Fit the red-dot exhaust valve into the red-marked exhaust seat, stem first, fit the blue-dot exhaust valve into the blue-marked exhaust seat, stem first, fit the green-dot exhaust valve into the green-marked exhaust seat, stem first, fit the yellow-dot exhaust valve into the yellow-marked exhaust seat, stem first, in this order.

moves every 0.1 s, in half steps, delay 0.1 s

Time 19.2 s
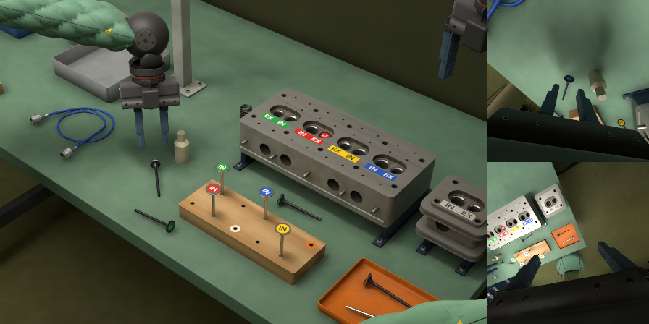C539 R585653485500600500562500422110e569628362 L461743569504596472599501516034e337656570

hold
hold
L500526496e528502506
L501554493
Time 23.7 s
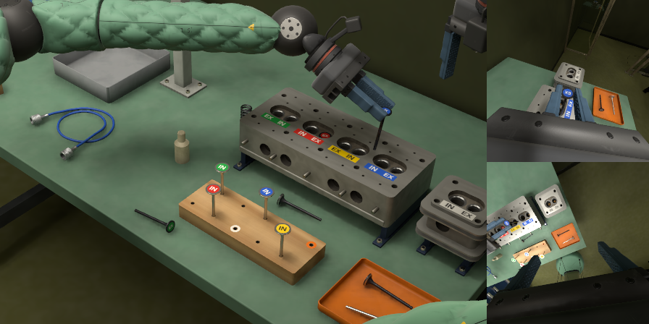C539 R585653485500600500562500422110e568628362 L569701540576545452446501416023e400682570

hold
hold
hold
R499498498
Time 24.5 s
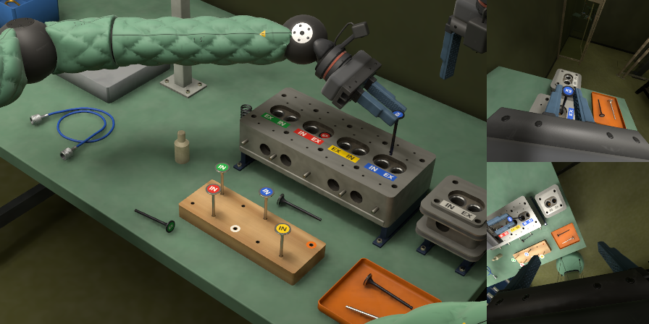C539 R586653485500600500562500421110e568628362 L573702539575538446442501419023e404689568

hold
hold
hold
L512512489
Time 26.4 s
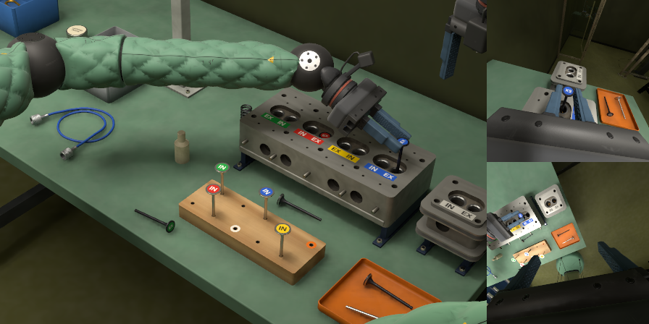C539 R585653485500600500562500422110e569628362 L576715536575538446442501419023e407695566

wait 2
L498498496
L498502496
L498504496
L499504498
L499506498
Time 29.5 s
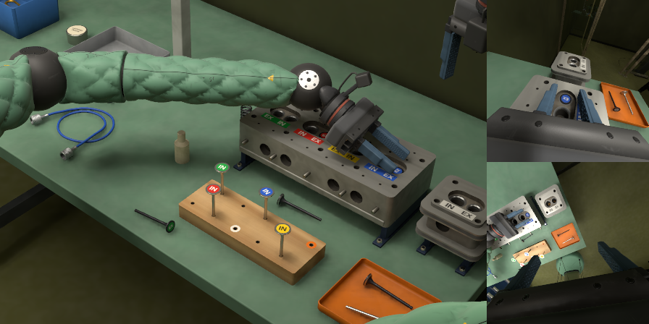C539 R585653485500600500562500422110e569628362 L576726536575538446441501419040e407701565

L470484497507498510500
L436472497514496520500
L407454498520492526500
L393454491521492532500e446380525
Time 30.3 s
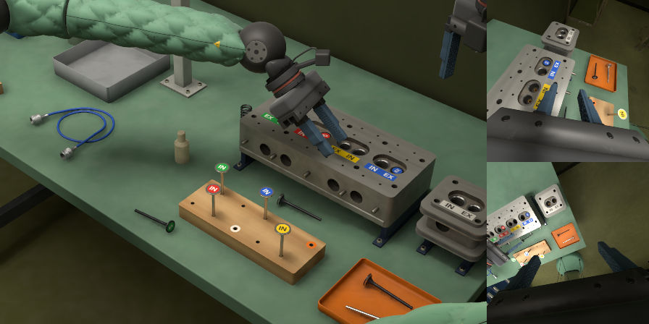C539 R585653485500600500562500421110e568628362 L543715534560571463447501415040e386669573

L370490483520500535500
L371494480520502535495
L370500478520502535500
L371506475520502535500e464468496
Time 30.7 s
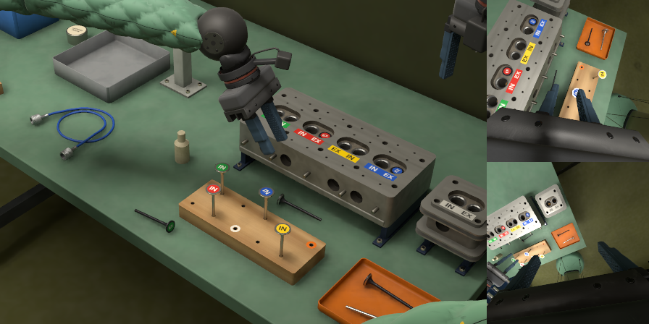C539 R585653485500600500562500422110e569628362 L516714531541588475448500415035e371656573

L374518476520504535500e470472495
L378530476523506536500e480482497
L389554475523506537500e497490499
L405572476523508536500
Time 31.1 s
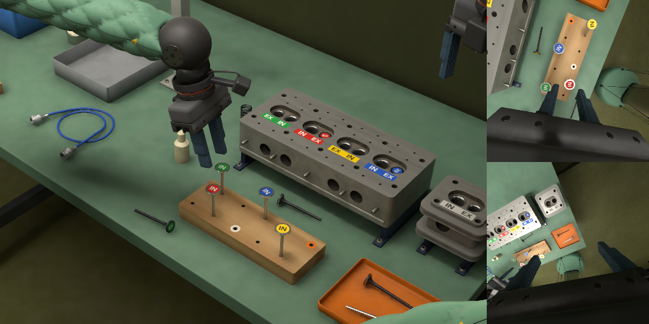C539 R585653485500600500562500421110e569629362 L489719527518598489445501416035e360650572

L428582478521508532500
L448584481516508528500
L465572484514506522500e551510503
L473556487511506517500
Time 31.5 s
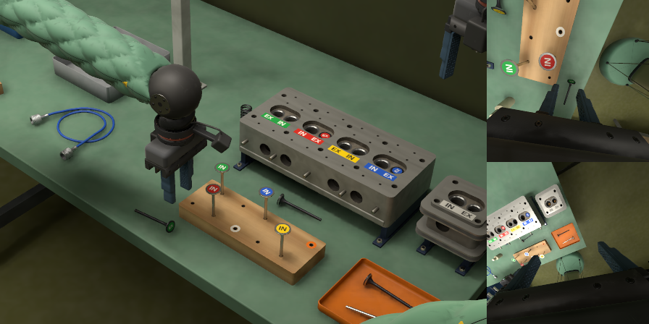C539 R585653485500600500562500422110e569628363 L475737523497600502441500419035e364651573

L485528492507504510500
hold
hold
R498498496
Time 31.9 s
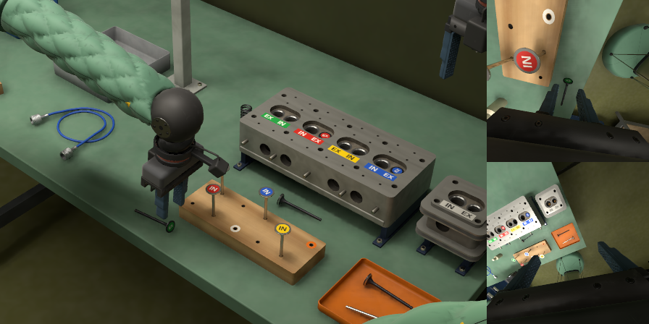C539 R585653485500600500562500422110e568629362 L473743523491599506439500420035e369652573

hold
hold
L500498496
L500498496
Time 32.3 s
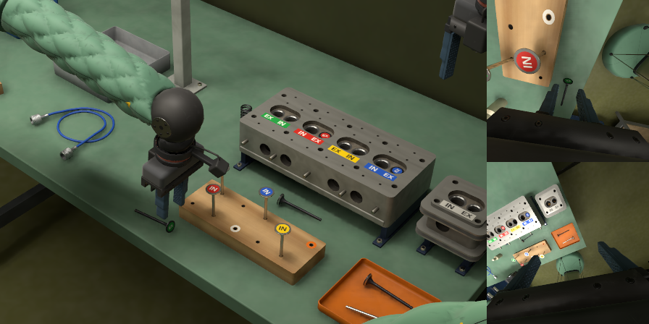C539 R585653485500600500562500421110e568629362 L473743522491599506439500420035e369652573

hold
hold
L499526498
L497554499
L498562501
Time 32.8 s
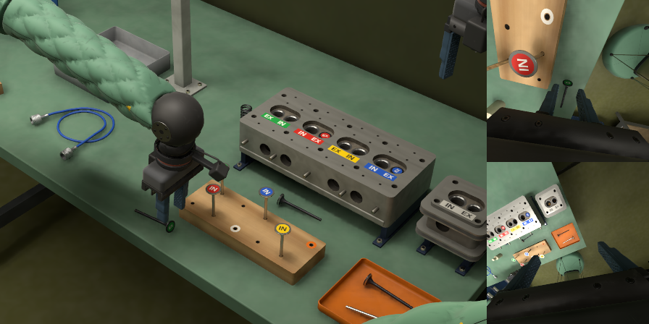C539 R585653485500600500562500422110e568629363 L473747522491599506439500420035e370653573

L500546500501500497500e517522503
L499524498
L498506496
hold
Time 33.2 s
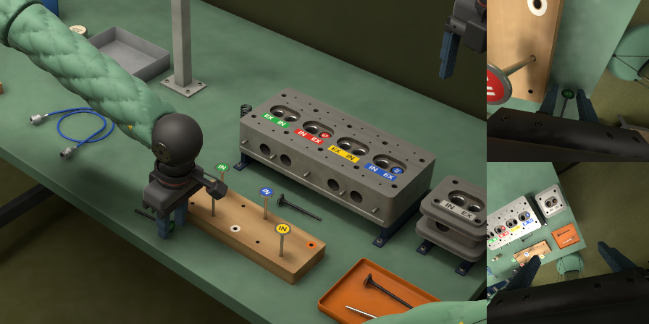C539 R585654485500600500562500422110e568629363 L473756523492599506439500420035e371657573

L498496496500500500465
hold
hold
hold
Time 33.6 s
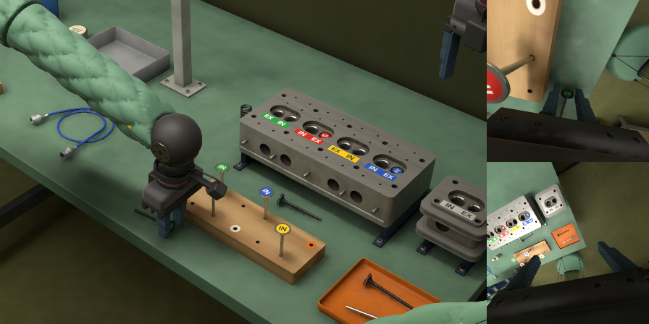C539 R585653485500600500562500422110e568629363 L472755523492599506439500421023e371657573

hold
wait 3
L505466506493498490500
L512434514485496479500
L516410528478496471500e414500499
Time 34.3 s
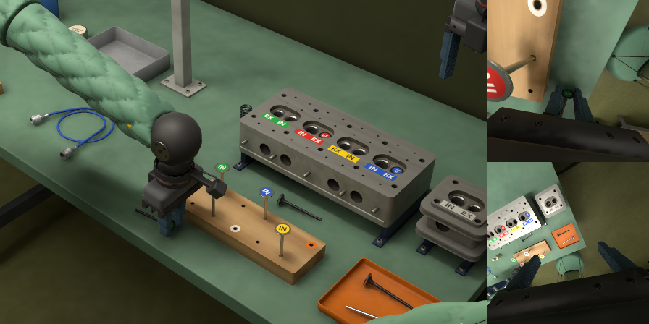C539 R586654485500600500562500422110e568629363 L473753523494600505440500420023e369657573

L523402536475496468500e415500496
L537400546473496464500e428506494
L549404556473496460500e438514493
L560408566471494456500e448520495
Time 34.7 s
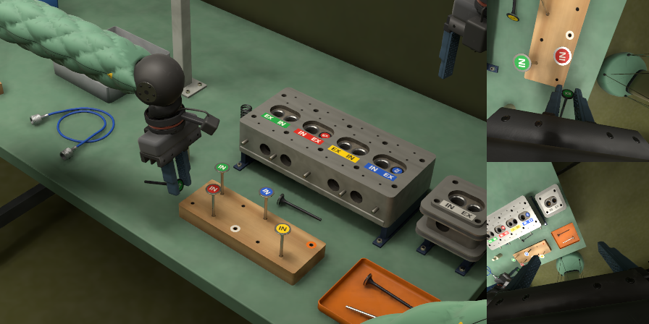C539 R585653485500600500562500421110e569628362 L478734531518598487442500418023e349657572

L564412569470492455500e467526497
R500496496 L566416569470490455500e479528499
L567422571472490454500e494526501
L570428572474490453500
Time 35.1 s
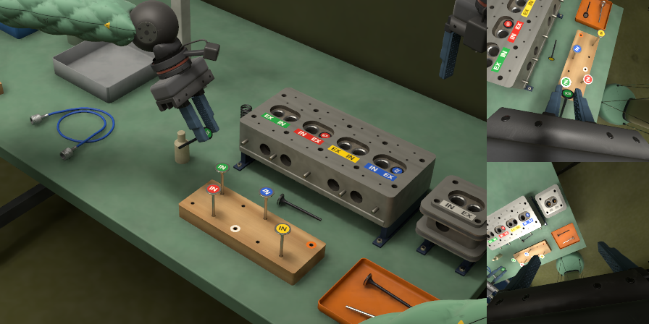C539 R585653485500600500562500422110e569628362 L492715546548582469447499415023e339661571

L574432575474490453500
L575446574475490454500
L579460577476488452500
L575484574477486455500
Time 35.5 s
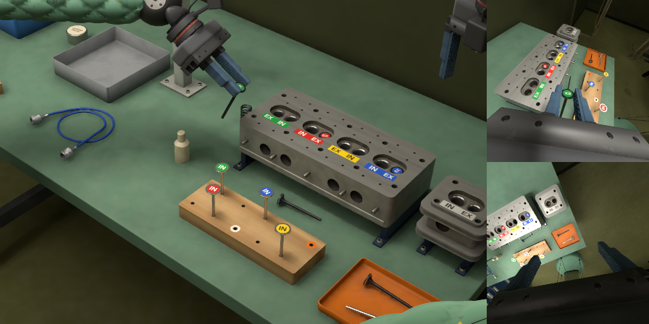C539 R585653485500600500562500422110e569629362 L507702562573555460452500412023e340668572

L569504566483486462500e553574507
L559514555486488469500
L547514539490490476500
L524508517
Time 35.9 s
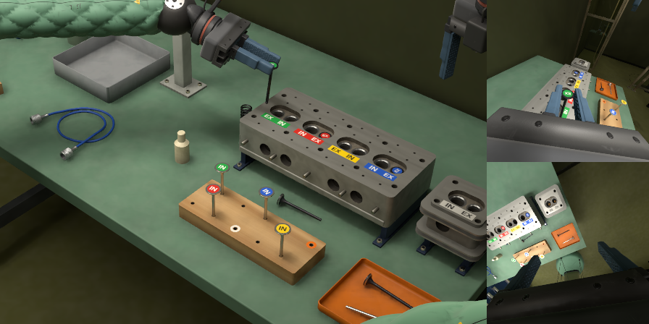C539 R585654485500600500562500422110e568629362 L521701578588527462460500408023e348682573

L509502500
R498496496
L500498496500500500500
L501502497
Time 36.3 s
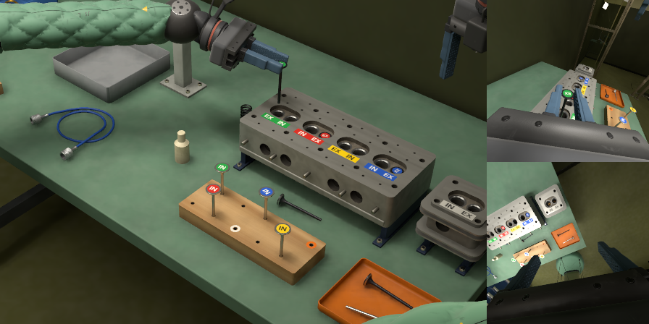C539 R585653485500600500562500422110e568629362 L524702580591521463463500407023e350686573

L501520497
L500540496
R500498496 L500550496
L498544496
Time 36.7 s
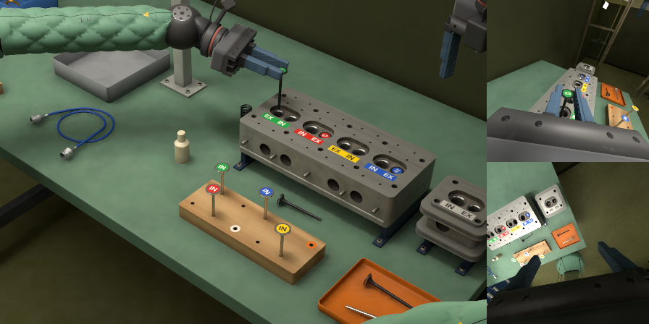C539 R585653485500600500562500422110e568629362 L525707580591521463463500407023e350689573

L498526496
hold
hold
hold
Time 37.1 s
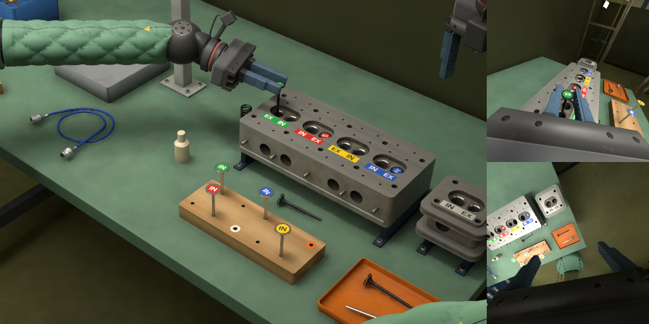C539 R585653485500600500562500422110e569629362 L524714580591521463463500407023e350693572

hold
R498498496
L501496497
L503496496
L502498495
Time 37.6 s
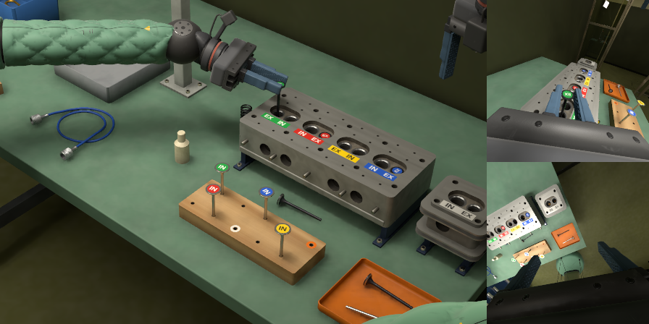C539 R585653485500600500562500422110e569629362 L525714580591521463463500407023e351692572

L502500495
L500502496
L499502498
L499502498
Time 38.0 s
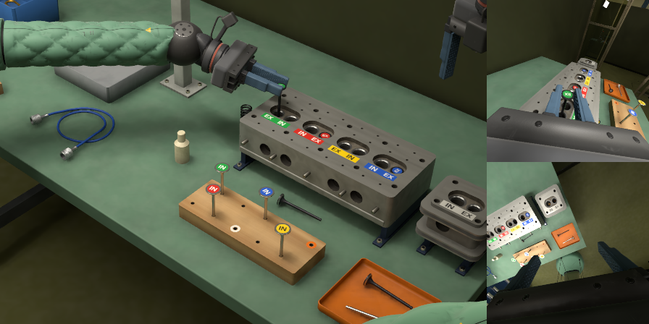C539 R585653485500600500562500422110e569629362 L525715580591521463463500407023e351693572

hold
L500502496
L500506496
L499508498
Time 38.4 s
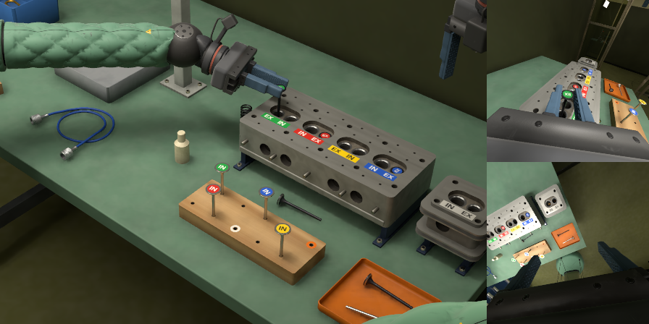C539 R585653485500600500562500422110e569629362 L525716580591521463463500407023e351693572

L499508498
L499508498
L500508496
L501508497
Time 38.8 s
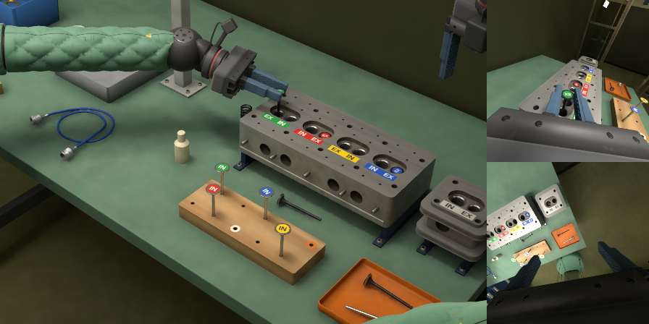C539 R585653485500600500562500422110e569629362 L525718580591521463462500407023e351695572

L501510497
L501508497
L501510497e518506500
L501508497
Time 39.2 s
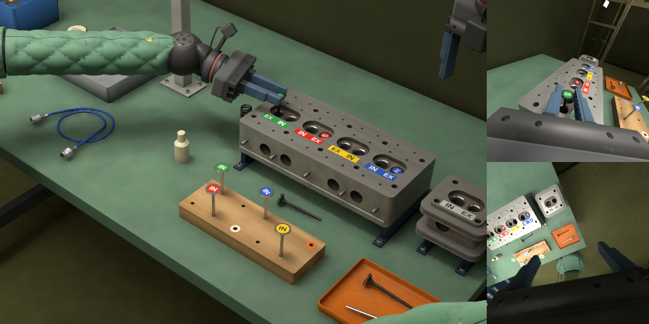C539 R585653485500600500562500422110e569629362 L525720580591521463462500407023e351696572

L501508497
L501512497
L501508497
L501508497
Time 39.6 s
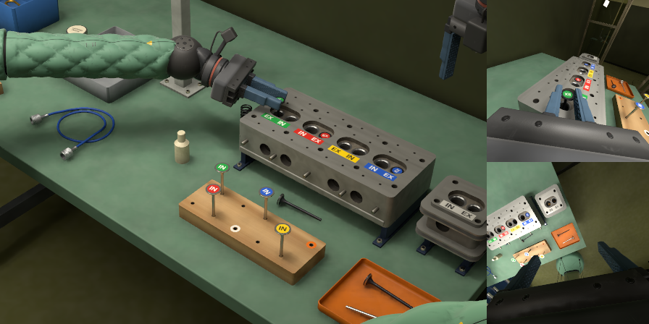C539 R585653485500600500562500422110e569629362 L525723580591521463462500407023e352697572

L501508497
L501506497
L501504497
L501500497500500500517
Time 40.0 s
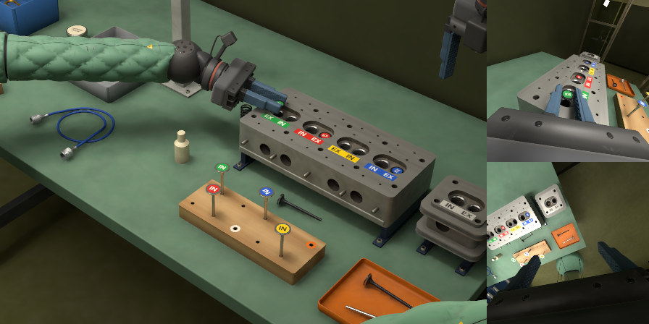C539 R585653485500600500562500422110e569629362 L525725580591521463462500407023e352698571

hold
hold
hold
hold
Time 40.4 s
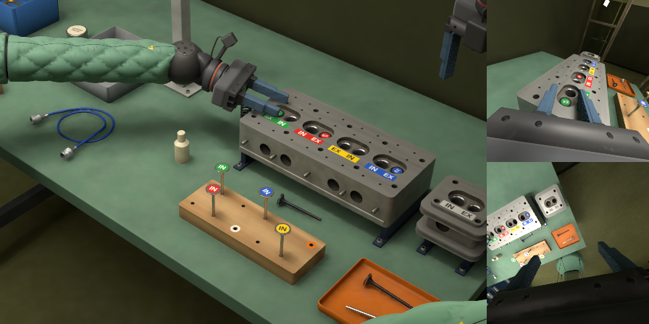C539 R585653485500600500562500422110e569629362 L525726580591521463462500407040e352698571

hold
hold
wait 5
L480486497507502514500
L462476497514502529500
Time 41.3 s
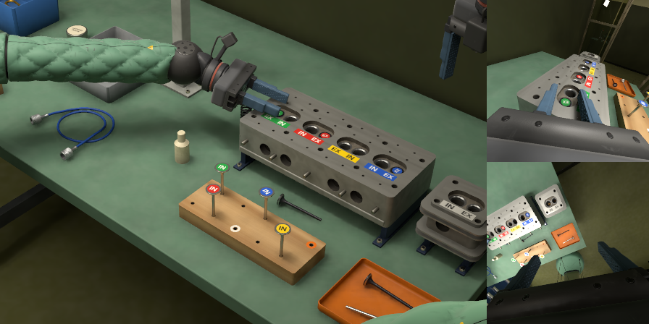C539 R585653485500600500562500422110e569629362 L525726580590522463462499407040e352698571

L446464500519502537500e489410510
L438464498522502547500e489424505
L441470494523496549500e495442503
L444476488523488551497e499442503
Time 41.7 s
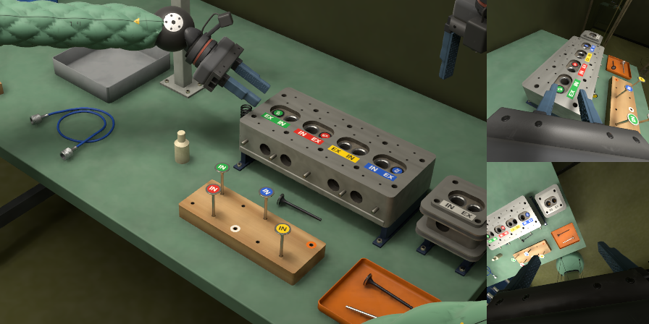C539 R585653484500600500562500421110e569628362 L513719580579552467461501408040e346681573

L451484478521482550500
L458488470518476549497
L462494461514470546500
L468498454513468543497
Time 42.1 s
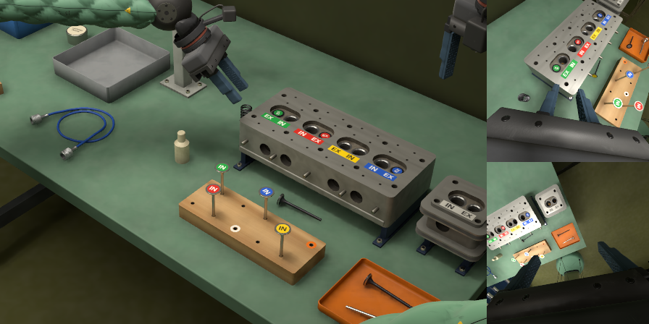C539 R585653485500600500562500422110e569629362 L503717576559579487475503403034e344668572

L473504451510464542500
L479508450506460539500
L487512448504458538500
L495516451502456535496
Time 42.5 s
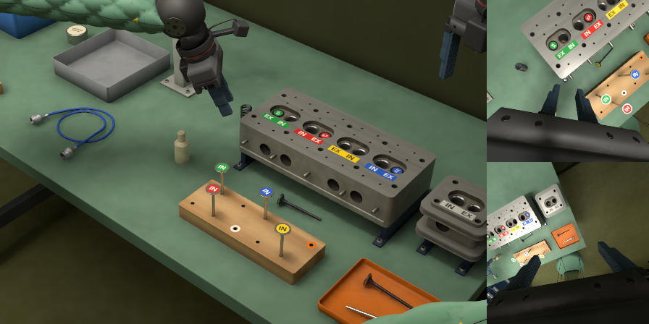C539 R585653485500600500562500422110e569629362 L498718566535593506501506400031e350659573

L505522453499452530500e593474502
L512526453497450524500
R498496496 L522532460497450520500
L528538463496448515500
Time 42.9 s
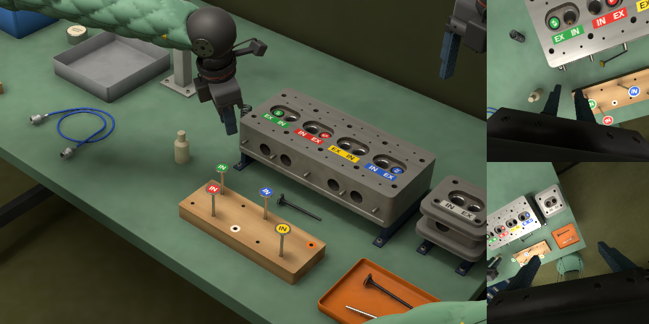C539 R585653485500600500562500422110e569629362 L499724558513598513534508406027e366653573

L539542467496444511500
L543540469498446505500e597514492
L542538472500450504500e587510490
L538536474499454503500
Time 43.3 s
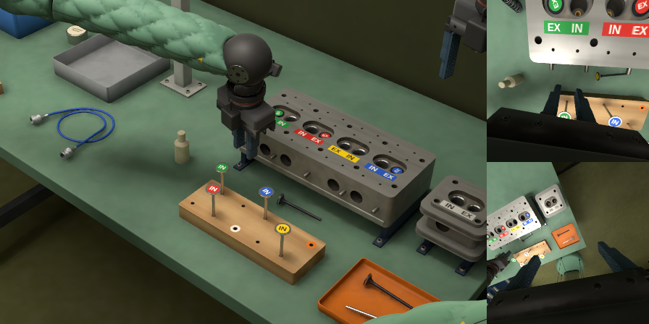C539 R585653485500600500562500422110e569628362 L508733551500599513568509427027e383654572

L530528480499462503500
L523520484499472503500
L512510489498484501500
hold
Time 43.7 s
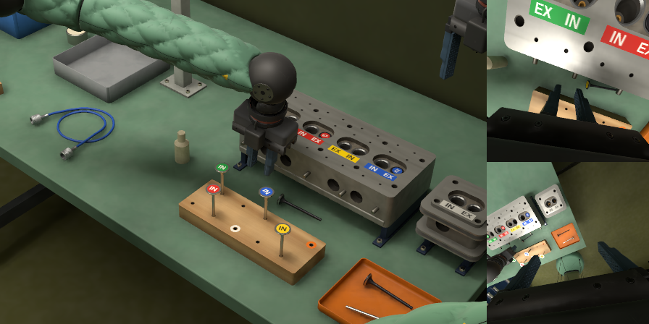C539 R585653485500600500562500422110e569628362 L514740548495599511584511446027e395656570

hold
hold
L518512487
L539528476
